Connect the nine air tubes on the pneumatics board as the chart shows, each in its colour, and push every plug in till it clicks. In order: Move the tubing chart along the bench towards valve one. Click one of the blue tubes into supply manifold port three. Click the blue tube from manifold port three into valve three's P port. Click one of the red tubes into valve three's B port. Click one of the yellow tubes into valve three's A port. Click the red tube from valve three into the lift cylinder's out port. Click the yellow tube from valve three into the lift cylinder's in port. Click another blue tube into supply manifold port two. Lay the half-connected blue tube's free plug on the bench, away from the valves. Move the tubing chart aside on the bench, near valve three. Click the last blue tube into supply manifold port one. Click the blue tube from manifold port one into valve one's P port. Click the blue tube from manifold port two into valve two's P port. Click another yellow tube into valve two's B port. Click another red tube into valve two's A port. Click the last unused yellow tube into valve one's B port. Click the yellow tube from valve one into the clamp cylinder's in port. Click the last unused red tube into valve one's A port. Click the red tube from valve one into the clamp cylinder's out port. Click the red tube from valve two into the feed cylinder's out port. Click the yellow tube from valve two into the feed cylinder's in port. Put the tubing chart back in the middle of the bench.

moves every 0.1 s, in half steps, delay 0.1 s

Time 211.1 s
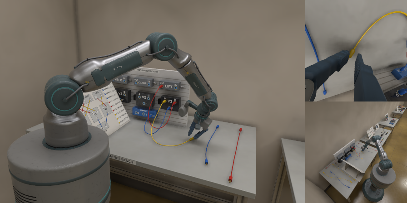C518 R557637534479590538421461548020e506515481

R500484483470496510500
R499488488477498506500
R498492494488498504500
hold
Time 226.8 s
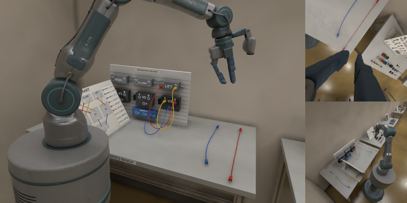C518 R582548471531595496594468487021e471468454

R507492479
R499494492
hold
R496496499
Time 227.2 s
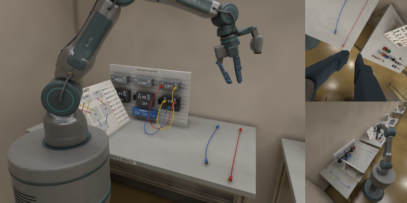C518 R584547467531595494593468483021e471469454

B500501500
B502509500
B504524500
B507538500
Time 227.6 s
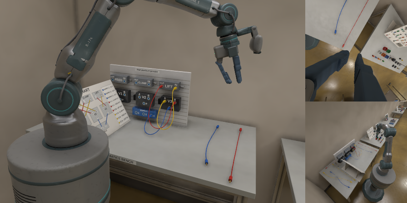C518 R582547468531595494593468483021e467468457

B508545500
B508544499
B506535499
B503519500
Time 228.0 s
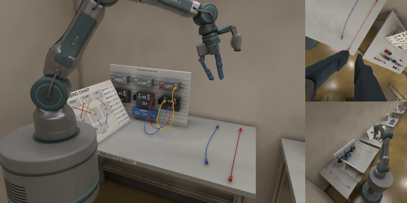C518 R567546479532595494593468483021e456468466

hold
hold
hold
hold
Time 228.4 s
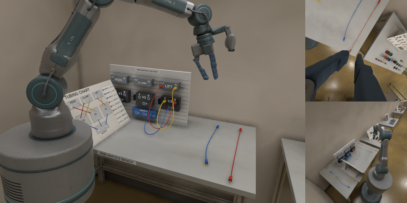C518 R565547481531595494593468483021e452469468

hold
hold
hold
hold
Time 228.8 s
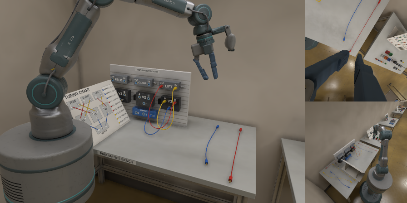C518 R564547481531595494593468483021e452469469

R496504499e504510501
R496516499e504522501
R496528499e504536501
R498540500e504544501
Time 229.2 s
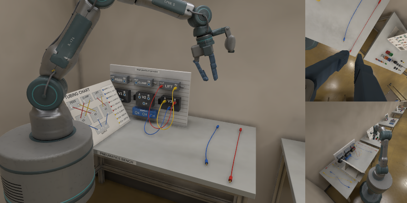C518 R564550481531595494593468483021e452472469

R498548500e506546501
R496546499e504544501
R496542499e504544501
R496540499e504544501
